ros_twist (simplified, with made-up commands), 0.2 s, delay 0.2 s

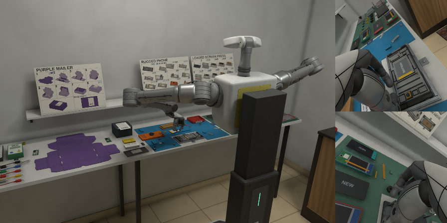R 457 -458 155, 0 0 -100, 97 -24 0, 10, tips 17 32 122, 18 69 124, 7 47 80, -10 44 71. L 502 126 65, 0 0 -100, -13 99 0, 4, tips 17 -36 123, 18 -66 124, 7 -47 79, -11 -44 71. Base. Camera -1085 1025 896, 83 -43 -35, -45 -89 2

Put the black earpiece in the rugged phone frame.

right_twist: {linear: {x: 0.000, y: 0.000, z: 0.000}, angular: {x: 0.00, y: 0.00, z: 0.00}}
right_gripper: {position: 0.010}
right_thumb: {thumb_x: 0.000, thumb_y: 0.000, thumb_z: 0.000}
right_index: {index_x: 0.000, index_y: 0.000, index_z: 0.000}
right_middle: {middle_x: 0.000, middle_y: 0.000, middle_z: 0.000}
right_ring: {ring_x: 0.000, ring_y: 0.000, ring_z: 0.000}
left_twist: {linear: {x: -0.013, y: 0.015, z: 0.001}, angular: {x: 0.00, y: 0.00, z: 0.02}}
left_gripper: {position: 0.004}
left_thumb: {thumb_x: 0.000, thumb_y: 0.000, thumb_z: 0.000}
left_index: {index_x: 0.000, index_y: 0.000, index_z: 0.000}
left_middle: {middle_x: 0.000, middle_y: 0.000, middle_z: 0.000}
left_ring: {ring_x: 0.000, ring_y: 0.000, ring_z: 0.000}
cmd_vel: {linear: {x: 0.000, y: 0.000}, angular: {z: 0.00}}
